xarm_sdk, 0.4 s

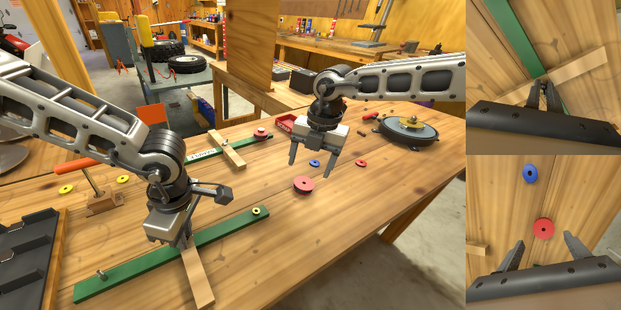R 517 -178 82, 0 0 -100, -52 -86 0, 78. L 337 108 35, 0 0 -100, -98 22 0, 13. Base. Camera 127 3 412, 79 3 -61, 3 -100 0
right.set_servo_cartesian([516.7, -177.9, 81.7, 179.7, 0.1, -31.0])
right.set_gripper_position(604)
left.set_servo_cartesian([337.0, 108.1, 35.5, 179.9, -0.2, -102.7])
left.set_gripper_position(103)
base.move(0.0, 0.0, 0.0)

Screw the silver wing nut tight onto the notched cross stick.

right.set_servo_cartesian([516.5, -177.7, 81.7, 179.7, 0.1, -31.0])
left.set_servo_cartesian([336.9, 108.4, 35.5, 179.9, -0.2, -121.0])
left.set_gripper_position(0)
